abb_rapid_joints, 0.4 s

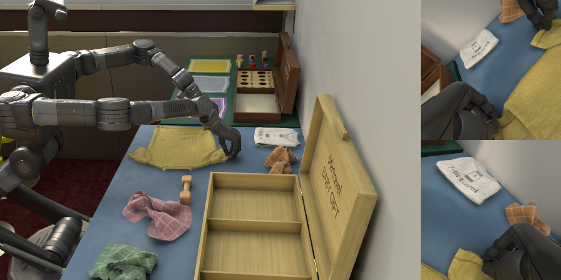R joints 102 9 -106 53 -105 51 -133, 720 -42 815, 0 0 -100, 99 12 0, 0, tips 15 41 124, 22 52 126, 4 51 125, -13 47 122, -28 49 109. L joints 101 40 -100 92 61 -56 56, 625 171 815, 0 0 -100, -99 13 0, 0, tips 17 -44 122, 21 -58 126, 4 -52 124, -12 -49 122, -28 -51 110. Torso joints 182. Base. Camera 767 -1339 1561, -8 88 -47, 100 8 -1
T_ROB_R: MoveAbsJ [102.0,9.2,-105.6,52.9,-105.5,51.1,-132.6], vmax, fine, tool0;
T_ROB_R: g_MoveTo 0.0;
T_ROB_R: Set_thumb [14.5,41.2,124.3];
T_ROB_R: Set_index [22.1,52.1,126.2];
T_ROB_R: Set_middle [4.1,50.7,125.3];
T_ROB_R: Set_ring [-12.8,47.0,121.9];
T_ROB_R: Set_little [-27.9,49.2,109.3];
T_ROB_L: MoveAbsJ [101.2,40.2,-100.2,91.8,60.7,-56.4,55.6], vmax, fine, tool0;
T_ROB_L: g_MoveTo 0.0;
T_ROB_L: Set_thumb [16.8,-44.4,121.9];
T_ROB_L: Set_index [21.0,-57.6,126.0];
T_ROB_L: Set_middle [4.4,-51.9,123.8];
T_ROB_L: Set_ring [-12.5,-49.2,121.9];
T_ROB_L: Set_little [-27.7,-51.2,109.7];
Set_torso [182.0];
Set_base [0.0,0.0,0.0];

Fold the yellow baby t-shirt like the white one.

T_ROB_R: MoveAbsJ [104.0,10.4,-105.3,55.9,-105.3,52.9,-131.5], vmax, fine, tool0;
T_ROB_R: Set_thumb [19.4,73.9,107.6];
T_ROB_R: Set_index [19.2,30.4,116.1];
T_ROB_R: Set_middle [4.7,42.2,120.7];
T_ROB_R: Set_ring [-12.7,47.3,121.9];
T_ROB_R: Set_little [-27.6,49.9,109.3];
T_ROB_L: MoveAbsJ [101.5,40.5,-100.1,92.4,61.1,-57.2,55.5], vmax, fine, tool0;
T_ROB_L: Set_thumb [18.8,-68.1,109.6];
T_ROB_L: Set_index [20.0,-38.5,117.7];
T_ROB_L: Set_middle [4.1,-46.6,121.2];
T_ROB_L: Set_little [-27.6,-51.1,109.7];
Set_base [0.0,0.2,0.0];
